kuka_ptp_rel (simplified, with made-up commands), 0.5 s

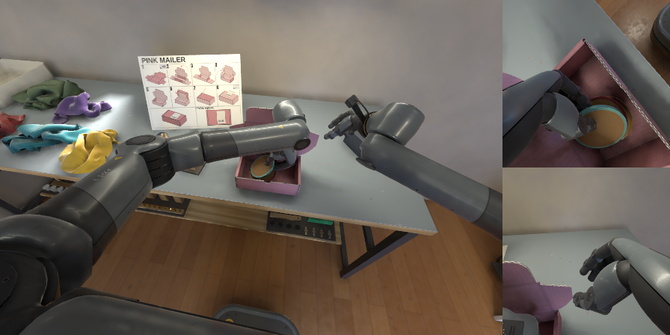R joints 41 64 -48 117 34 -57 104, 643 -146 205, 24 52 -82, 91 -42 0, 30, tips 17 23 124, 26 70 125, 6 70 124, -13 40 67. L joints 65 25 -67 80 61 -83 -24, 597 24 67, 11 59 -80, -10 80 58, 7, tips 16 -34 124, 24 -58 125, 6 -58 126, -14 -43 56. Torso joints 638. Base. Head 10 50. Camera 126 13 608, 63 11 -77, 17 -98 0

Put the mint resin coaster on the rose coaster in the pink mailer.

R: PTP_REL {A1 -0.05, A2 0.05, A3 0.03, A4 0.01, A5 0.02, A6 0.07, A7 -0.01}
R: GRIP(30.4)
L: PTP_REL {A1 -4.59, A2 2.48, A3 3.11, A4 2.47, A5 1.11, A6 7.47, A7 -3.00}
L: GRIP(36.3)
L: SET_thumb({thumb_x 0.7, thumb_y 13.9, thumb_z -0.5})
L: SET_index({index_x 1.5, index_y -13.4, index_z -0.4})
L: SET_middle({middle_x 0.0, middle_y -16.5, middle_z -1.4})
L: SET_ring({ring_x -0.1, ring_y 2.4, ring_z 7.9})
